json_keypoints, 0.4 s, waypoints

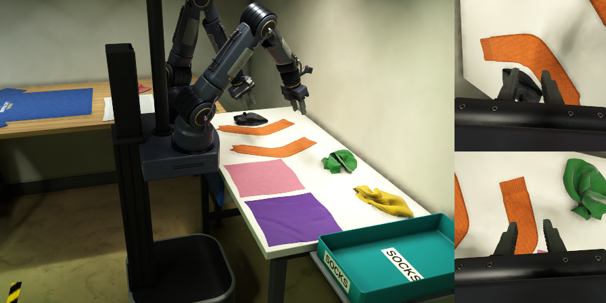R 535 -29 999, 37 12 -92, 30 -95 0, 39. L 396 199 958, 45 9 -89, -86 -22 -46, 34. Base. Camera -187 -1434 1568, 25 86 -44, 96 -28 1
{"right": {"points": [490.3, -43.6, 1109.5, 526.3, -1.2, 999.2, 544.0, -57.5, 999.1]}, "left": {"points": [342.3, 187.8, 1064.2, 373.2, 193.2, 945.3, 419.3, 205.1, 969.9]}, "base": [0.0, 0.0, 0.000]}

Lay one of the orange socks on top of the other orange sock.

{"right": {"points": [506.2, 27.3, 1087.5, 544.6, 72.6, 979.1, 564.1, 16.8, 978.8]}, "left": {"points": [337.7, 207.2, 1055.3, 355.2, 211.7, 933.4, 403.2, 233.3, 954.2]}, "base": [0.0, -0.1, 0.000]}
